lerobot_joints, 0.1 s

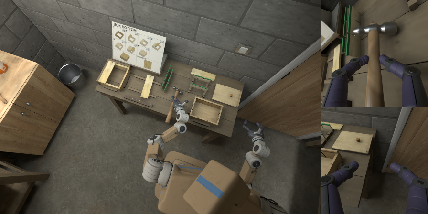R joints 10 -7 -6 121 12 -75 74, 514 -213 206, 81 12 -57, 14 -99 0, 59, tips 0 -38 146, 0 38 147. L joints 27 14 -47 74 49 -57 70, 562 326 56, 70 41 -58, -5 -78 -62, 15, tips 0 16 145, 0 -16 146. Torso joints 577. Base. Camera 52 248 1385, 29 12 -95, 34 -94 -1
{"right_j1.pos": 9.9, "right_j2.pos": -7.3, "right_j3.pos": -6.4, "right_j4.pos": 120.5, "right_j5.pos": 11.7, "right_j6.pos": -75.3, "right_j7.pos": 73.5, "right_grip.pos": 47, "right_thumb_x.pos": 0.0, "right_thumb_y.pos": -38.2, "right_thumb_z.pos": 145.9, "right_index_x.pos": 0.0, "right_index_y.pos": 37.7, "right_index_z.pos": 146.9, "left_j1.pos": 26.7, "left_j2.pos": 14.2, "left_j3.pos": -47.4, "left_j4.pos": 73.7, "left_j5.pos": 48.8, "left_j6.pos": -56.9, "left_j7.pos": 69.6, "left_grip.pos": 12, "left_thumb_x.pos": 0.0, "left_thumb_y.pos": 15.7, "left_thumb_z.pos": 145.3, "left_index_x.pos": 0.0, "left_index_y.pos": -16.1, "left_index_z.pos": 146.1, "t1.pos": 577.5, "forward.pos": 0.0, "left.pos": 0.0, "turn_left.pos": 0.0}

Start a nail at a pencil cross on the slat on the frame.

{"right_j1.pos": 10.0, "right_j2.pos": -7.3, "right_j3.pos": -6.5, "right_j4.pos": 120.6, "right_j5.pos": 11.7, "right_j6.pos": -75.4, "right_j7.pos": 73.6, "right_grip.pos": 47, "right_thumb_x.pos": 0.0, "right_thumb_y.pos": -38.0, "right_thumb_z.pos": 145.8, "right_index_x.pos": 0.0, "right_index_y.pos": 37.3, "right_index_z.pos": 146.9, "left_j1.pos": 28.7, "left_j2.pos": 15.6, "left_j3.pos": -55.9, "left_j4.pos": 71.4, "left_j5.pos": 54.4, "left_j6.pos": -55.6, "left_j7.pos": 66.2, "left_grip.pos": 0, "left_thumb_x.pos": 0.0, "left_thumb_y.pos": -10.9, "left_thumb_z.pos": 131.3, "left_index_x.pos": 0.0, "left_index_y.pos": 23.3, "left_index_z.pos": 122.0, "t1.pos": 576.9, "forward.pos": 0.0, "left.pos": 0.0, "turn_left.pos": 0.0}
